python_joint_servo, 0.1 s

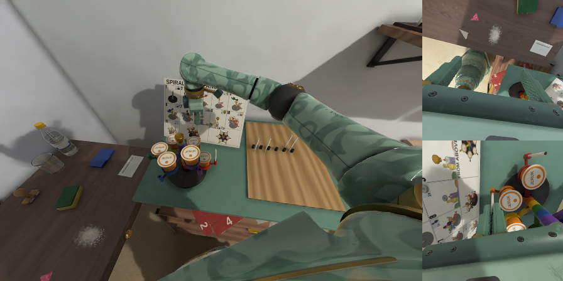R joints 84 20 -74 69 117 -121 12, 568 -137 192, -1 0 -100, -97 25 0, 5. L joints 112 78 -83 117 -130 141 -131, 361 387 346, 0 0 -100, 89 -45 0, 110. Torso joints 382. Base. Camera 125 -27 577, 62 -24 -75, -36 -93 0
right.servo_j([1.458, 0.355, -1.285, 1.203, 2.040, -2.111, 0.210])
right.gripper.move(0.005)
left.servo_j([1.956, 1.367, -1.450, 2.033, -2.272, 2.453, -2.280])
left.gripper.move(0.110)
torso.move(0.382)
base.move(0.000, 0.000, 0.000)

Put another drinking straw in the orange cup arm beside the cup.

right.servo_j([1.438, 0.351, -1.280, 1.201, 2.007, -2.085, 0.194])
right.gripper.move(0.007)
left.servo_j([1.956, 1.369, -1.450, 2.033, -2.271, 2.453, -2.280])
